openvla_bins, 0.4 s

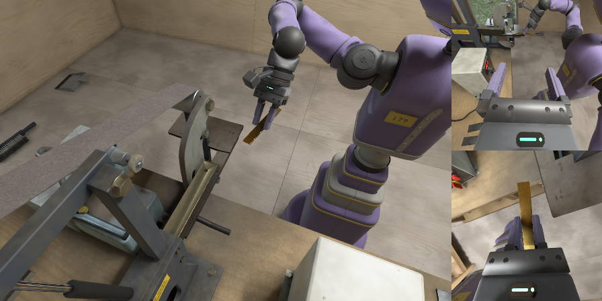R 86 -67 599, -26 88 40, -80 -42 42, 19. L 481 23 325, -83 -30 46, 54 -64 55, 68. Camera 649, -3 -63 -78

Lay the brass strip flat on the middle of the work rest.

113 113 134 133 165 175 0 128 128 128 128 128 128 255
